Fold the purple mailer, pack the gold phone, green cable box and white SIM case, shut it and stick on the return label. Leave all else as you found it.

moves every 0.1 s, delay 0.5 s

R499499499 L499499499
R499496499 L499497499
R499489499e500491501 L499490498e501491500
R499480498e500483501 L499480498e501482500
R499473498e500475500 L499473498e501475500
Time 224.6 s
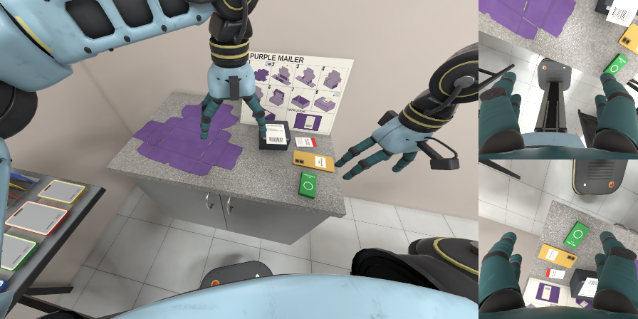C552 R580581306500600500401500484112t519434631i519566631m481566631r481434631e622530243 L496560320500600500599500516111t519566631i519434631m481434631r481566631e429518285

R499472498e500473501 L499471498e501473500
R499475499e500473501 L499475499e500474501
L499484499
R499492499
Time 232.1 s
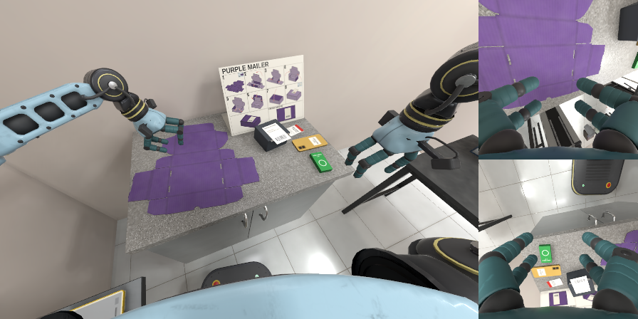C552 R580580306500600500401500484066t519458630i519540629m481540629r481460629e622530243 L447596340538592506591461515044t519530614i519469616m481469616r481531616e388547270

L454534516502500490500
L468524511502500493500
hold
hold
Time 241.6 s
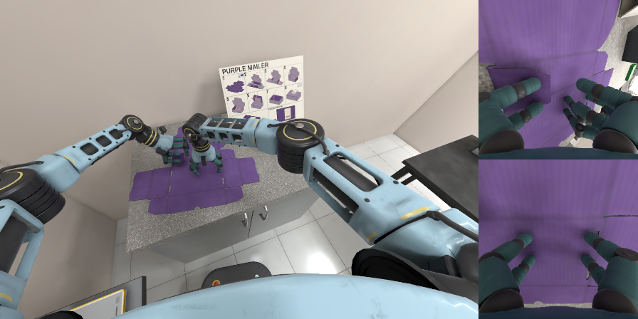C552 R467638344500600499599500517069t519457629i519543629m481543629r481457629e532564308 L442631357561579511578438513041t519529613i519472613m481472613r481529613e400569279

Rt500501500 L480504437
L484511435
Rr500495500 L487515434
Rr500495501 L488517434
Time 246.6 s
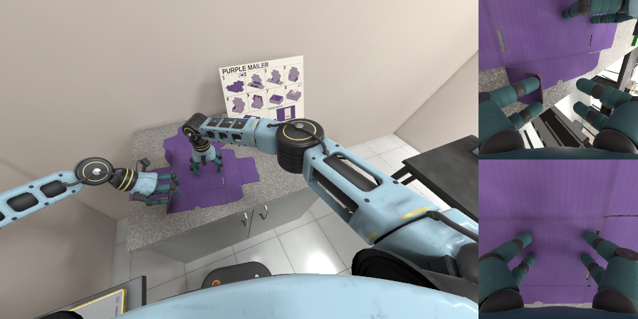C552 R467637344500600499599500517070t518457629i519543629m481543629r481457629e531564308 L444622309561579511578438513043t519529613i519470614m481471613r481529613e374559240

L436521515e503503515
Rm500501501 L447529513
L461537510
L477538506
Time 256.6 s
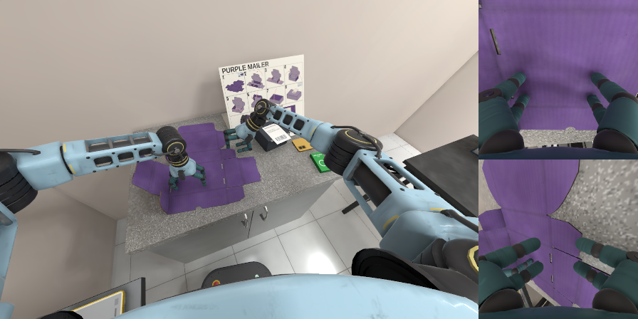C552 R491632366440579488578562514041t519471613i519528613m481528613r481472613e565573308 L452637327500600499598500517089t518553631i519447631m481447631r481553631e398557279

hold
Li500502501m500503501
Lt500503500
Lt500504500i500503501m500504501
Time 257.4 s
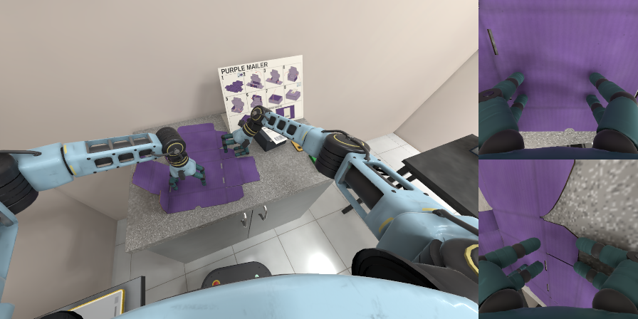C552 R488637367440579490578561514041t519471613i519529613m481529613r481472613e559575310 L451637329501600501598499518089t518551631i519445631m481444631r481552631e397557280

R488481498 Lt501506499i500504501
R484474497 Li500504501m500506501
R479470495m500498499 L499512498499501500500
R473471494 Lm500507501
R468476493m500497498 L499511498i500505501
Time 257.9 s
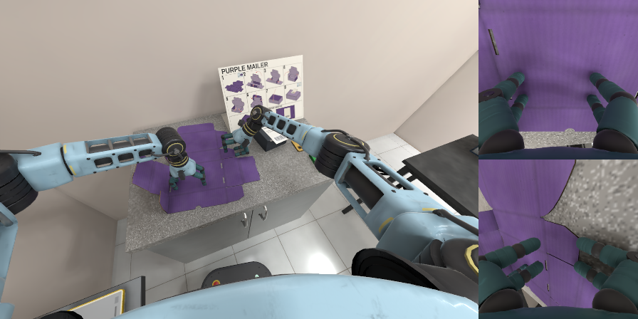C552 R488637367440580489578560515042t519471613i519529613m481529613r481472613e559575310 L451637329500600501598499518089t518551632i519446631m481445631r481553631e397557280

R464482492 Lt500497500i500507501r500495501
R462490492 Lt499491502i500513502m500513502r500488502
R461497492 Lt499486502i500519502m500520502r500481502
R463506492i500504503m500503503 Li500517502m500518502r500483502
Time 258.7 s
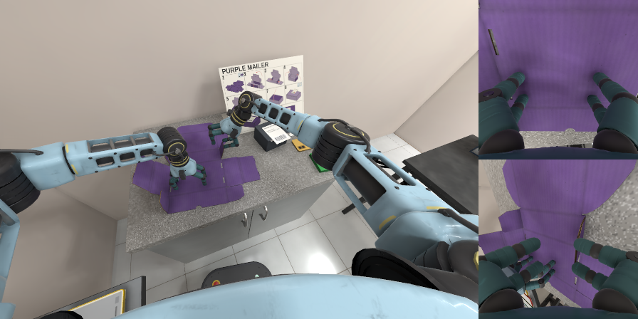C552 R475622365440579489578561515038t519471613i519525611m481525611r481472613e556569312 L452637329500600500598500518093t519555631i519446631m481446631r481553630e398557280

R485531498i500500499 Lt500501500i500502500m500502500r500500501
R491524498 Li500501500m500501500
R496511499i500499499 Li500500501r500502500
R502491501 Lt500502500i500499500m500500501
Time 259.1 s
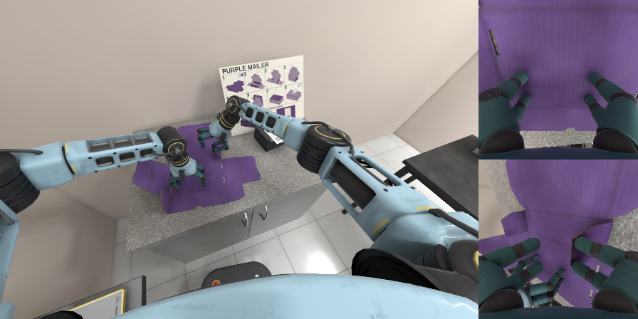C552 R465626362440579489578561515041t519471613i519528613m481528613r481472613e547570311 L452637329500600500598500518083t519550631i519450631m481450631r481549631e398557280

R508475500m500502501 Lr500502500
R517462497 Lm500499500
R528457491m500501500 Lr500503500
R539460481m500500499
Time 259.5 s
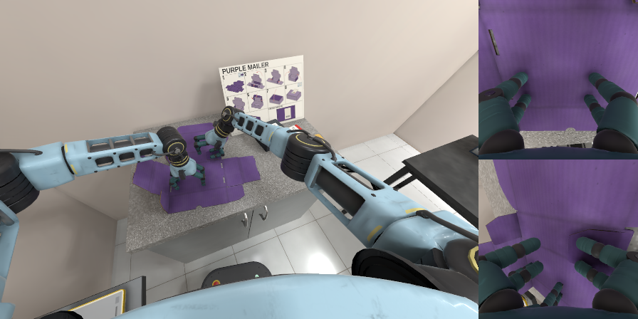C552 R461635362440579489578562514041t519471613i519529613m481529613r481472613e537573307 L452637328500600500598500518083t519550631i519450631m481450631r481549631e398557280

R546467472m500499499 Li500498500
R547481461e575491494
R545494452m500499499
R541505446
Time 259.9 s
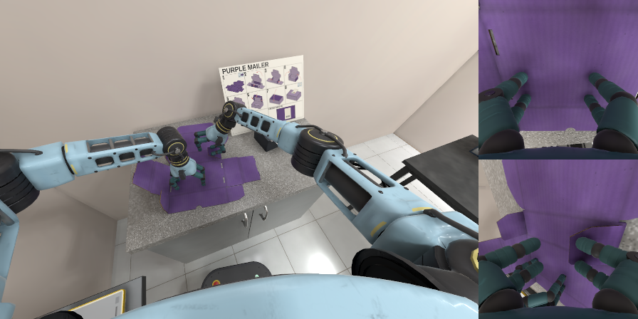C552 R464627361440579490578561514041t519471613i519529613m481530614r481472613e544571310 L452637328500600500598500518083t519550631i519450631m481449631r481549631e398557280

R538512443
R537515442
R536518442 Lt500503500
R535520444
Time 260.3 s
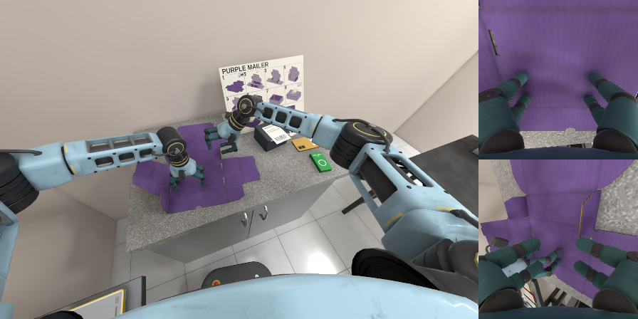C552 R477617352440579491578561515041t519471613i519529613m481529613r481472613e567568311 L452637328500600500598500518083t519550631i519450631m481449631r481548631e398557280

R532524447498499500500
R523531460
R514537475
R506536487
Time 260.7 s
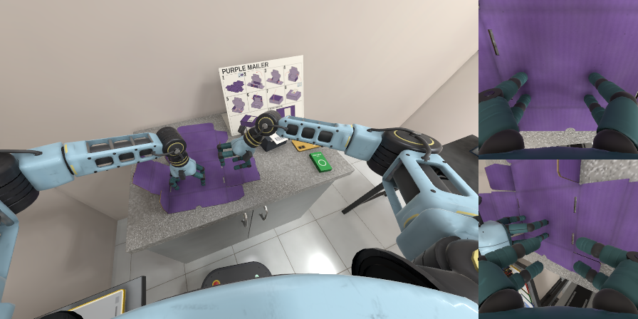C552 R490621335439579491578561515041t519471613i519529613m481529613r481472613e587568305 L452637329500600501598500518083t519550631i519450631m481449631r481548631e398557280

R500528495
R495518497
R491509498
R489503498e492501506
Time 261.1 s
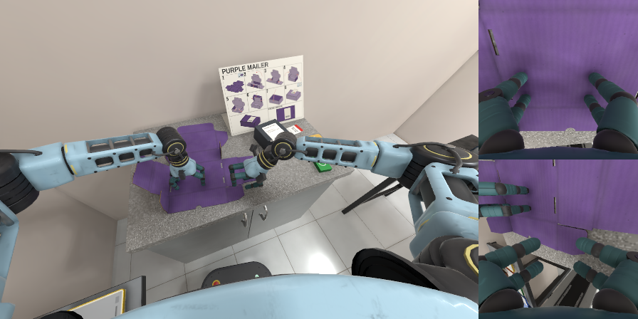C552 R499629320439579490578561514041t519471613i519529613m481529613r481472613e600569296 L452637329500600501598500518084t519550631i519450631m481449631r481548631e398557280

R489501498e492499507
R491501499m500501501
hold
R492501499
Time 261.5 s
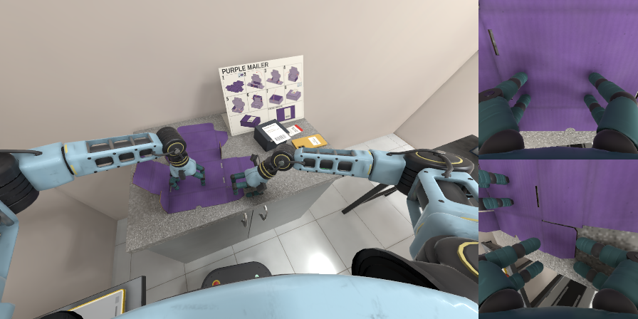C552 R499637317439579489577562514041t519471613i519529613m481528613r481472613e600572295 L452637329500600501598500518084t519550631i519450631m481449631r481548631e398557280

hold
hold
R492496500
R491490500500498501500
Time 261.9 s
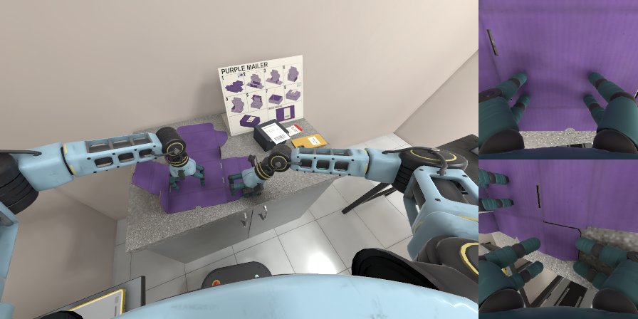C552 R497637317440579489578561514041t519471613i519528613m481528612r481472613e597572296 L451637329501600501598499518084t519550631i519449631m481448631r481547631e397557280

R488481500
R485474499
R479470498
R474471496i500496497
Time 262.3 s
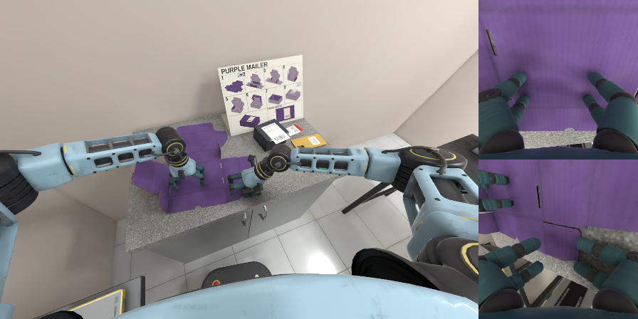C552 R497637317440580490578561514041t519471613i519529613m481529613r481472613e597572296 L451637329501600501598499518085t519550631i519448631m481448631r481547631e397557280

R468476495i500496497
R464482494
R463489494
R463496493i500503503
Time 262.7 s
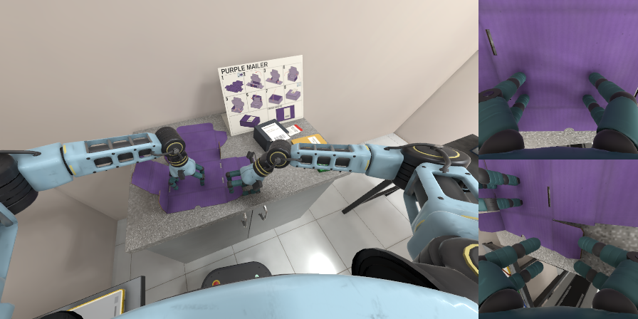C552 R495631317441580490579560514044t519471613i519532615m481529613r481472613e597570297 L451637329501600501598499518086t519550631i519447631m481447630r481546631e397557280

R464504494i500505504
R466512494i500506505
R471520495i500508505
R476527496i500510506
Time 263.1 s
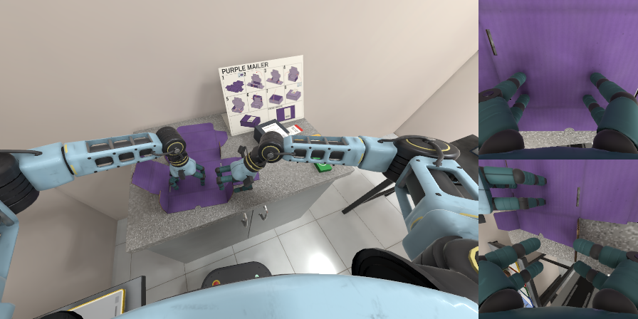C552 R488624316440580489578560515037t519471613i519525609m481529613r481472613e593568301 L451637329501600500598499518088t519552631i519448631m481447630r481547631e397557280

R481530496i500507503
R486531497
R491524498i500503501
R496512499i500502500e496503500
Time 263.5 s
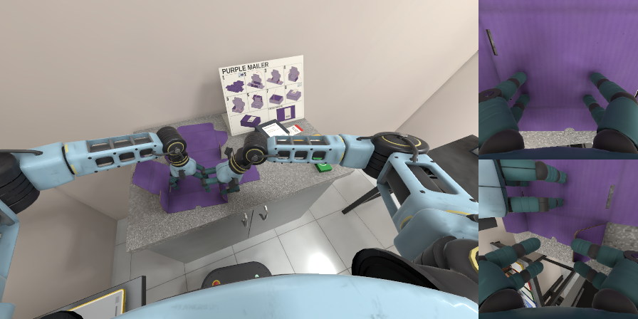C552 R476624314440579489578561515037t519471613i519524611m481529613r481472613e584570305 L452637329500600500598499518088t519552631i519448631m481448631r481547631e398557280

R502491500i500502500e504493501
R508473500i500503501e512486501
R519460495e524480498
R529455487499500501500e534478493
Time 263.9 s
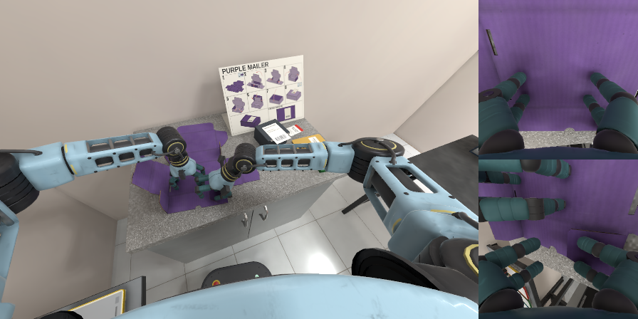C552 R470633312440579488578561515043t519471613i519531615m481529613r481472613e578575306 L452637329500600500598499518088t519552631i519448631m481448631r481547631e398557280

R536458475499500502500i500500499e542478487
R535467465498499504500i500499499
R518488461498499508500
R500511463497499511500i500499499
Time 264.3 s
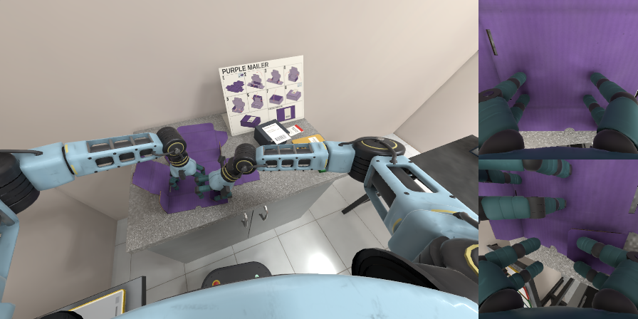C552 R471630312440579489578561515043t519471613i519530614m481529613r481472613e578574306 L452637329500600500598499518088t519552631i519448631m481448631r481547631e398557280

R491533476
R492544490
R496536498
R499522500500500501500
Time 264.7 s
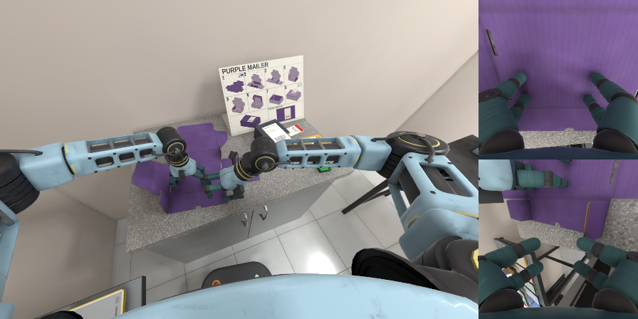C552 R482618304437577489576564515042t519471613i519529614m481529613r481472613e590568303 L452637329500600500598499518088t519552631i519448631m481448631r481547631e398557280

hold
hold
hold
hold
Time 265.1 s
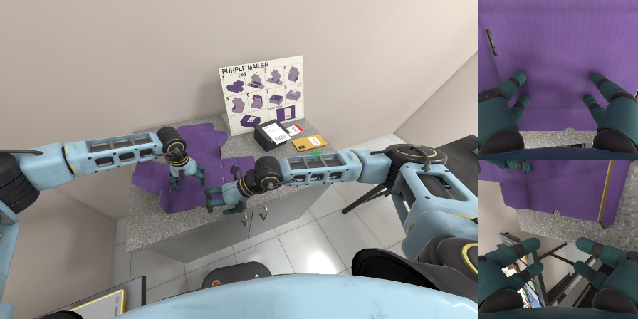C552 R480625297431572487570570514041t519471613i519529613m481529613r481472613e593573300 L452637329500600500598499518088t519552631i519448631m481448631r481547631e398557280

hold
hold
R499500501
hold
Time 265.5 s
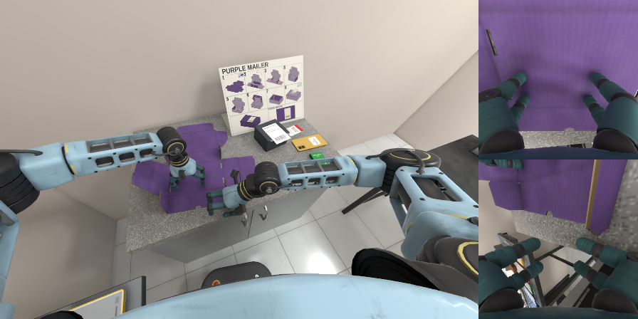C552 R480631297431571487570571514041t519471613i519529613m481529613r481472613e592576299 L452637329500600500598499518088t519552631i519448631m481448631r481547631e398557280

R499500502
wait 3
R497495507
R494489514
R493482519
R493478522
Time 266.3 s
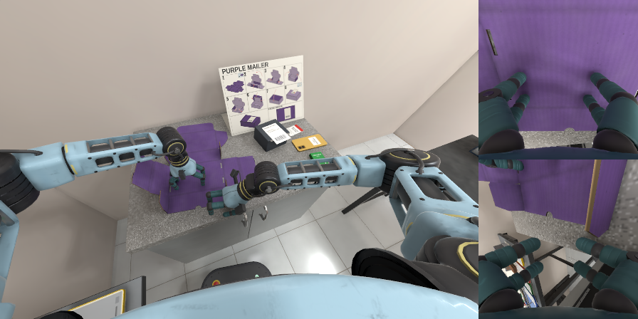C552 R480631298431571487570571514041t519471613i519529613m481529613r481472613e592576299 L452637329501600500598499518088t519552631i519448631m481448631r481547631e398557280

R494477524
R494479528
R494483530
R493487532
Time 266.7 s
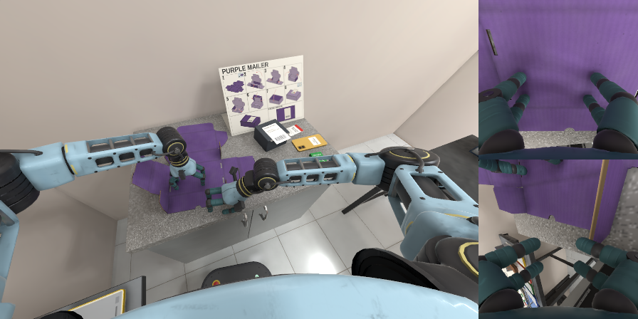C552 R479629300431571487570571514041t519471613i519529613m481529613r481472613e591575300 L452637329501600500598499518088t519552631i519448631m481448631r481547631e398557280

R493492534i500501501
R493496535
R493502535
R494505533i500503502e486501506
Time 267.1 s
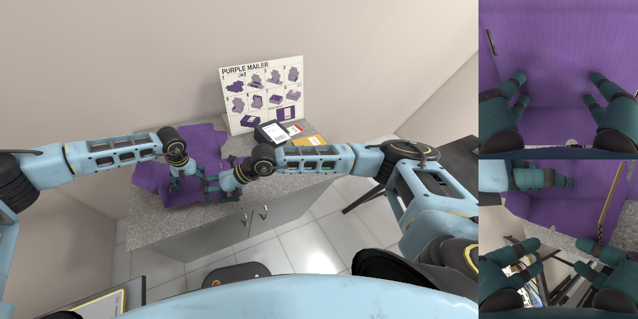C552 R477622306431571487570570513041t519471613i519528613m481529613r481472613e590572302 L452637329500600500598499518088t519552631i519448631m481448631r481547631e398557280

R495506524
R497503513i500504502
R499492502
R501480494i500504501
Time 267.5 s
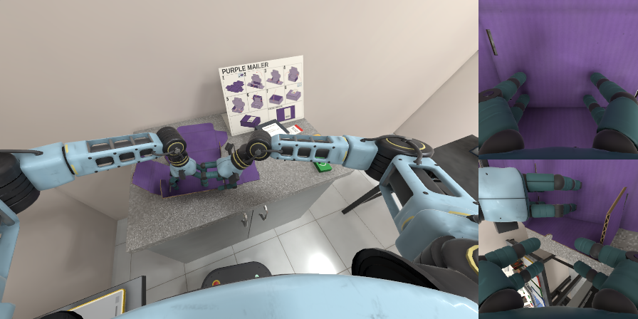C552 R475619317431571487570570513039t519471613i519527612m481529613r481472613e586571304 L452637329500600500598499518088t519552631i519448631m481448631r481547631e398557280

R502470489
R503467487
R502475491i500500499
R501486495i500499499
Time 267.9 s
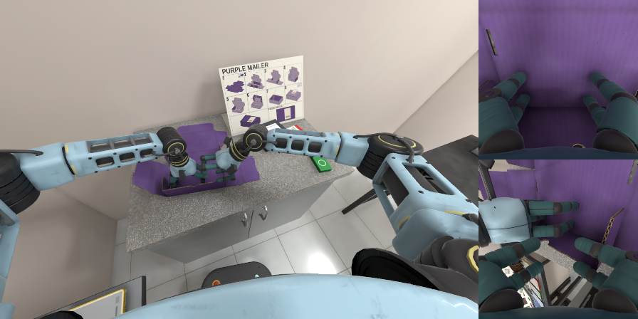C552 R474620324431571487570570514040t519471613i519527613m481528613r481472613e583571306 L452637329500600500598499518088t519552631i519448631m481448631r481547631e398557280

hold
hold
hold
hold
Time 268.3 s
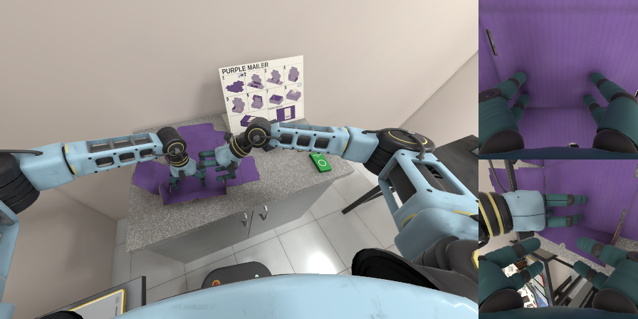C552 R474612321431571487570570514042t519471613i519530614m481529613r481472613e585568306 L452637329501600500598499518088t519552631i519448631m481448631r481547631e398557280

R501502516504501493500t500489511i500513515m500514515r500486515
R503505531509502486500t500488515i500511515m500511515r500488515
R504507546513503479500t500490513
R504508554516504475500t500494507i500506506m500506506r500494506
R505508558518504473500
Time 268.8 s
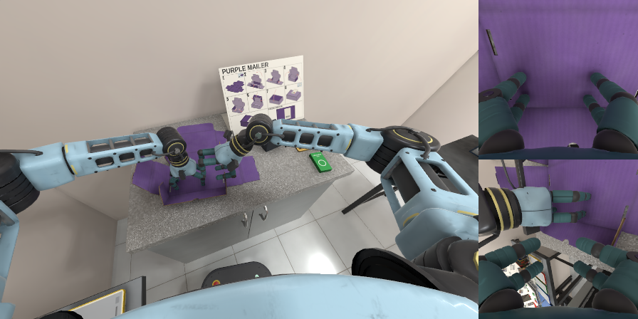C552 R475608320431571487570571514041t519471613i519529613m481529613r481472613e586567306 L452637329500600500598499518088t519552631i519448631m481448631r481547631e398557280

R505509559518505472500
R505512557518505473500
R504516555516504476500
R502523547513503482500
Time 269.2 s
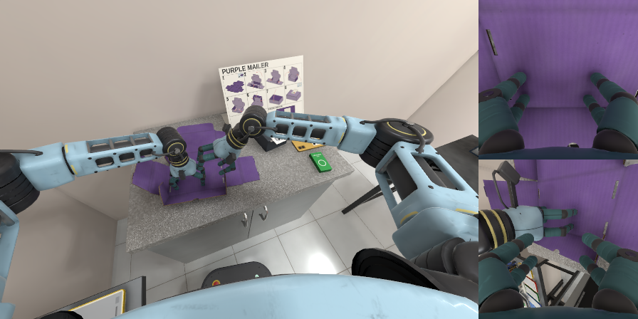C552 R476610327439579493577561517063t519460627i519539626m481539627r481460626e581564308 L452637329500600500598499518088t519552631i519448631m481448631r481547631e398557280

R500530538509502488500
R499536529
R498537523
R498528515
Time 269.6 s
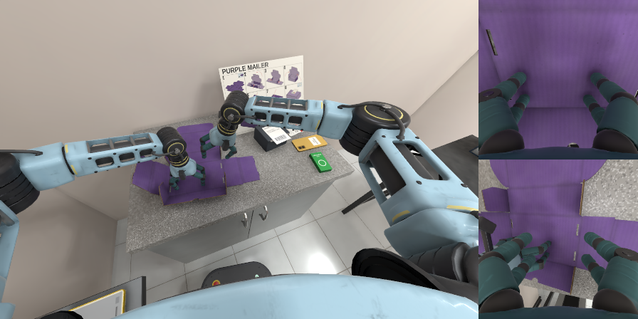C552 R478613346464593510592533522070t519457629i519543629m481543630r481457629e568557313 L452637328500600500598499518088t519552631i519448631m481448631r481547631e398557280

R499517508
hold
R500503501
hold
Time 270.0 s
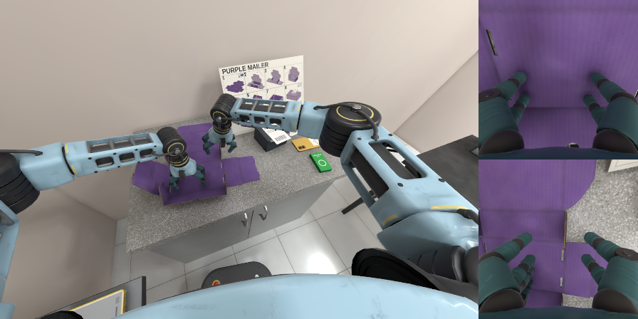C552 R478623360481596521596515522070t519457629i519543629m481544630r481457629e556558313 L452637328500600500598499518088t519552631i519448631m481448631r481547631e398557280

hold
Rt500512502i500492502m500492502r500508502
Rt500517503i500490502m500489502r500511502
Rt500518502i500486500m500490501
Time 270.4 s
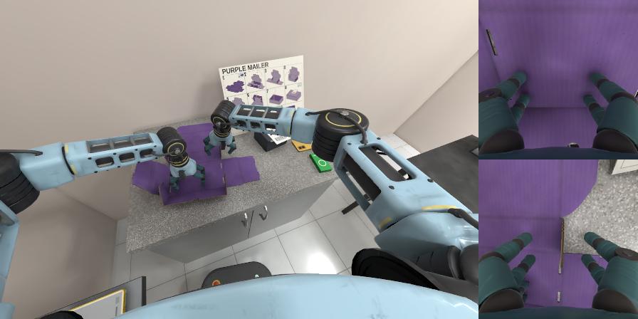C552 R478629363481596522596514523070t519457629i519543629m481544630r481457629e553561313 L452637328500600500598499518088t519552631i519448631m481448631r481547631e398557280

Rt500519500i500483498
Rt500520498i500483497r500502500
Rt500520496i500483496
Rt500515496i500484495
Ri500484494
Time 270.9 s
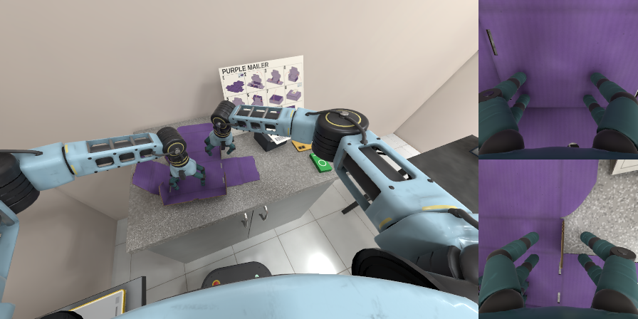C552 R478629363481596522596514523051t519469632i519536631m481536631r481464631e553561313 L452637328500600500598499518088t519552631i519448631m481448631r481547631e398557280

Rt500504499i500485493
Rt500504499i500485492
Rt500507498i500485492
Rt500510497
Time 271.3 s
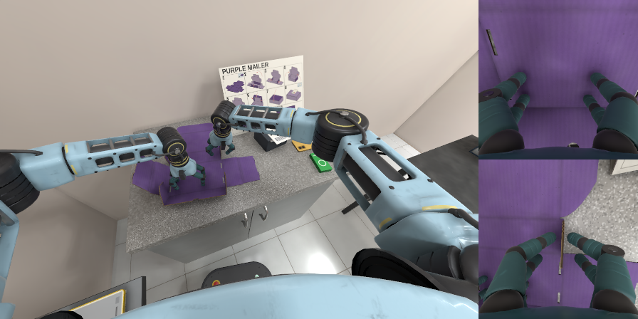C552 R478629363481596522596514523009t519492630i519518628m481533631r481467631e553561313 L452637328500600500598499518088t519552631i519448631m481448631r481547631e398557280

Rt500513495i500486492
Rt500515493
Rt500517490
hold
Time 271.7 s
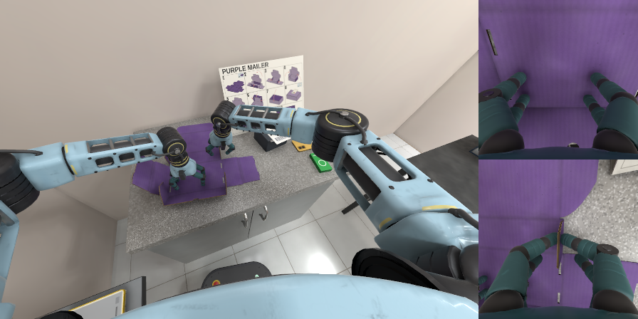C552 R478629363481596522596514523000t519495629i519509625m481533631r481467631e553561313 L452637328500600500598499518088t519552631i519448631m481448631r481547631e398557280

R501501501
hold
hold
hold
